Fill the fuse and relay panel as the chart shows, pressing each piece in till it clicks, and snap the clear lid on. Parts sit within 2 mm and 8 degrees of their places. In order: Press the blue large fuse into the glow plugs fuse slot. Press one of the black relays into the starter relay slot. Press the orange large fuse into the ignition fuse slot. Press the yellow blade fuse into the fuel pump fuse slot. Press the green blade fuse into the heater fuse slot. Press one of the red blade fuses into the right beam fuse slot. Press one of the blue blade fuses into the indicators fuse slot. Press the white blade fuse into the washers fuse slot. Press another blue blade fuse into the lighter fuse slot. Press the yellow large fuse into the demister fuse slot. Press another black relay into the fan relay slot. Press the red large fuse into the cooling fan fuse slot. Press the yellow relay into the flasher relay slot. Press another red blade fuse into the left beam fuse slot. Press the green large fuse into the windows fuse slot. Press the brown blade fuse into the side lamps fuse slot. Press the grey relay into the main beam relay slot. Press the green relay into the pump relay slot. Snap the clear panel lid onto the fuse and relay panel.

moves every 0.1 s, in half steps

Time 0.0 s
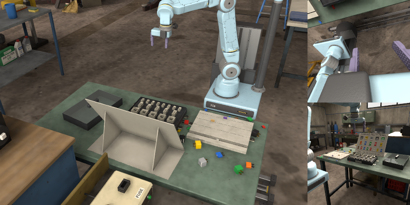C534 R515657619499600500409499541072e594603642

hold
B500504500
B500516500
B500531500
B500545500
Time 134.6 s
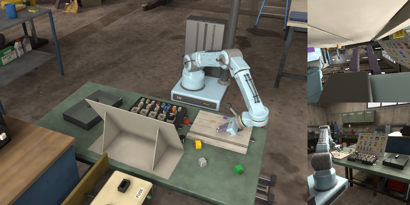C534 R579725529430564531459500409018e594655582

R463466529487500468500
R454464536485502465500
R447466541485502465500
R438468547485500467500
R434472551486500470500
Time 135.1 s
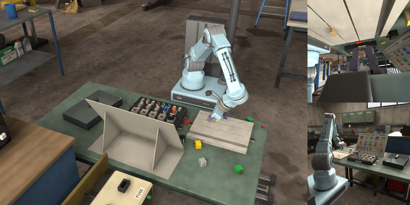C534 R566716539453586521459500409018e573631596

R430474552488502472500
R428476552490502472500
R428480552490500474500
R427482554489500476500
R427484556489500476500
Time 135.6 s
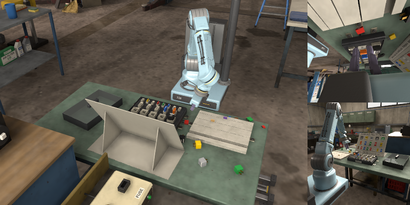C534 R547710553475596511459500409018e555616615

R425486556491502476500
R427488554491502476500
R425492554489500476500
R425496556489500476500
R427502556489500476500
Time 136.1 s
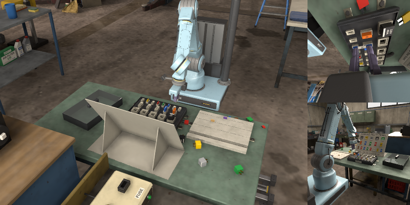C534 R527708568497600502459501409018e544609632

R427508556490502474500
R427512554488502472500
R430518550486500470500
R434524547487500468500
R443530542485500465500
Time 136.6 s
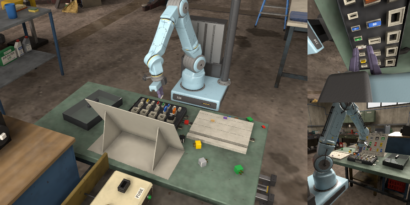C534 R508712583523597490459501409018e529610641

R450532537485500465500
R459534530485500467500
R468532524487500468500
R480524515489500476500
R488514510494500487500
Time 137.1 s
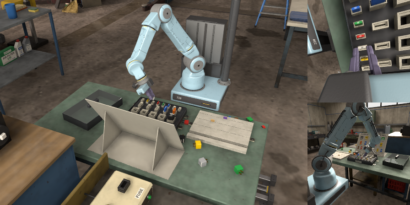C534 R498720590550584479459501409018e509620646

R495504503
R498500500500500498500
hold
hold
R502510500500502502500
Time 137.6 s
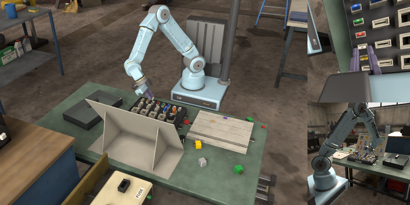C534 R497720591552583478459501409018e507621646

R502518502497502504500
R500518502
R500512500
R500510498
R500510500
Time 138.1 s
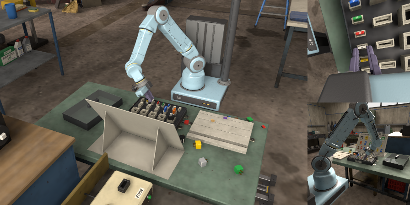C534 R497724591550583476458500409018e505622646

R502514500
R502520500
R502522500
R502518500
R502512500
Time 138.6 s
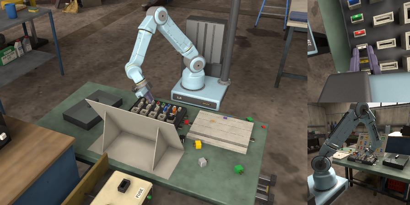C534 R497726591551583475458499409018e504623646

R502508500
R502506500
hold
hold
R502506500502500500510
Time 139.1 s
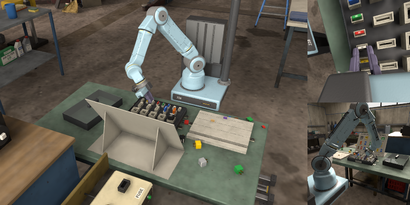C534 R497726591550583476458499409018e504623646

R502506500502500500508
hold
hold
R500500500
R502496502
R502486502
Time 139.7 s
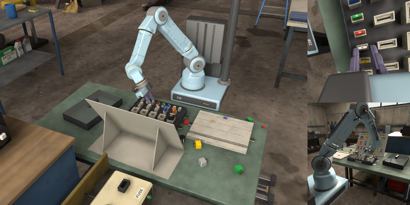C534 R497726591550583477458500409026e505622646

R500474500
R504470499501494504500
R515474496504486511500
R525480494508478517500
R531484493507474519500
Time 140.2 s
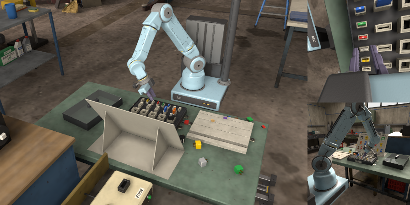C534 R500719590546587484467500406026e512618645

R536488491507470521500
R542490490505470523500
R552490488505470523500
R559490486503472523500
R569492482500472524500
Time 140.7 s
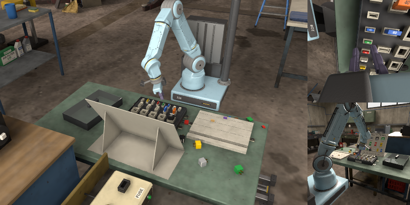C534 R513716587529596498494500400026e526612641

R578496481500472524500
R586500480499470522500
R586502478497472522500
R590504479497474522500
R592506477497474520500
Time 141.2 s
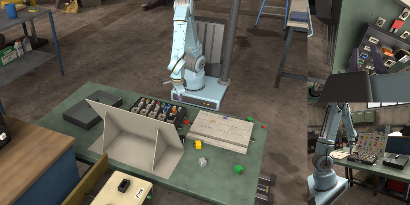C534 R536716582507600502520500402026e542608638

R590508477495476519500
R590508477493476519500
R592510477493474519500
R592512477493474519500
R590514479491474519500
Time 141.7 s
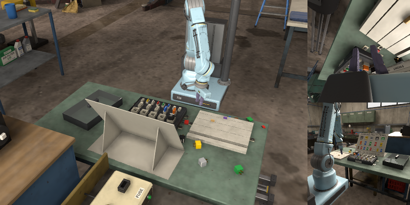C534 R561719575489599496542501409026e554608631

R590514479489474519500
R586516478487472518500
R582518480485470518500
R571520482485472518500
R561518485485472518500
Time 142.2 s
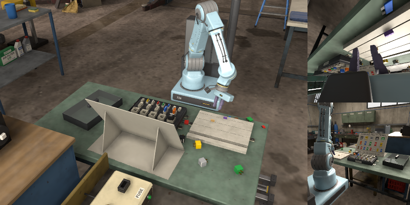C534 R583723570475595480564500423026e569611623

R555520486483470516500
R546520489483470516500
R538522489482472515500
R534522491480472513500
R527518494484474510500
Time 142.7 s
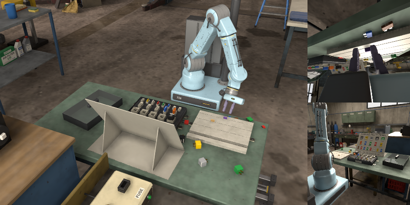C534 R596729567470585457582500443026e583615618

R517512496489484506500
R508506499493492503500
R504502501498496502500
R500500500
hold
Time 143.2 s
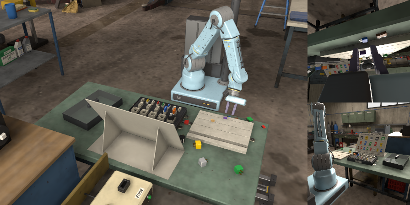C534 R598731566471582451587500450026e586617618

hold
R499504494
R498510490
R497518491
R498524498
R500518500
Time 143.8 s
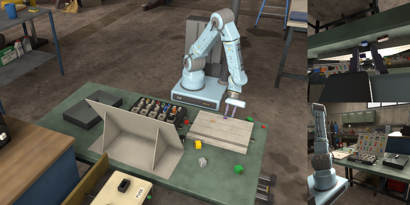C534 R598734565471582451587500450026e587619614

R500508500
hold
hold
R500500500500500500474
hold
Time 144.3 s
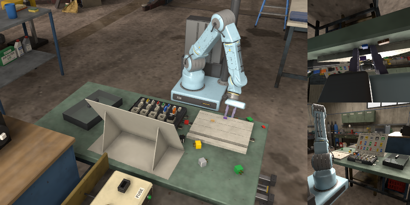C534 R598735565471582451587500450022e588620613

hold
hold
hold
hold
hold
hold
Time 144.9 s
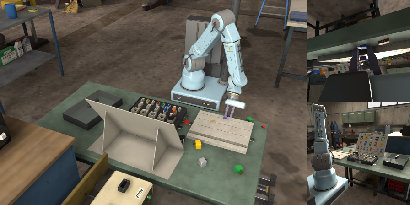C534 R598735565471582451587500450018e588620613

R500480500
R498458500
R488452496500498500500
R473458488500496500500
R451462478500496500500
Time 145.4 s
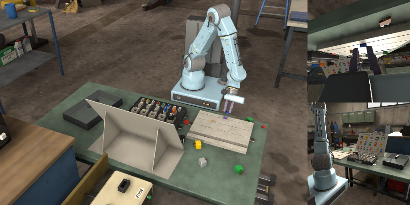C534 R594725563472582450588500452018e583614620

R433468474500496500500
R422480470500496500500
R420490468500496500500
R418498468500496498500
R416506467500494498500
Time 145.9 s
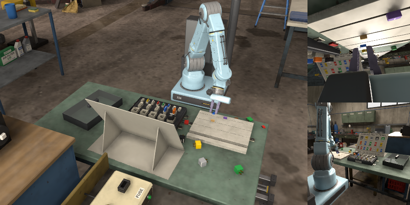C534 R572722555475582449590500456018e572611623

R423516472500494500500
R435522476500494500500
R452526481
R466528487500496500500
R485524494
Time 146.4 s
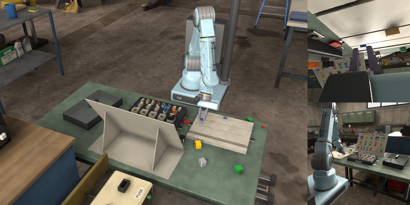C534 R558728549477582448592500460018e564615616

R496520497
R500516500
R500512500500500500510
R500506500500500500508
hold
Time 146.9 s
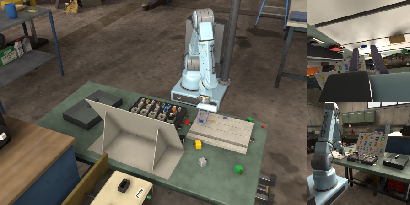C534 R558731549477582448592500460026e562617612

hold
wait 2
R498496500
R498490502
R498480502
R500476500498502500500
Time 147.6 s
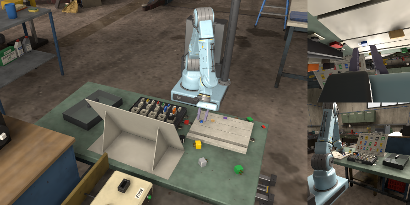C534 R558728550477582448592500460026e563615614

R502484500498512502500
R502494500495526503500
R504498499493532503500
R502496500493536505500
R504496503493538507500
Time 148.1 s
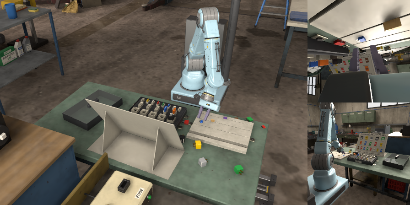C534 R558726550461579452578500437026e569616615

R508498501493538507500
R508498501495538507500
R508498501495538507500
R508498501495536507500
R510498501495536507500
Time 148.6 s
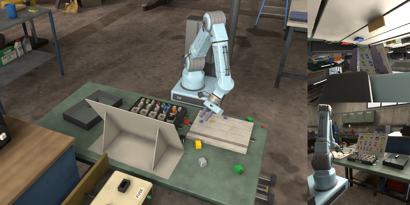C534 R560726550442574465551500414026e576619610

R510498501497538510500
R512500502497538510500
R512500502497536508500
R510498501497536508500
R510498501499538510500
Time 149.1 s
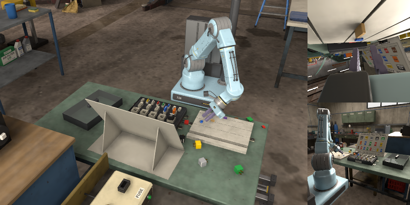C534 R563725551428568487518500402026e583625604

R510500501501538510500
R510500501501536508500
R506500501499536508500
R504500501501538510500
R506500501502538510500
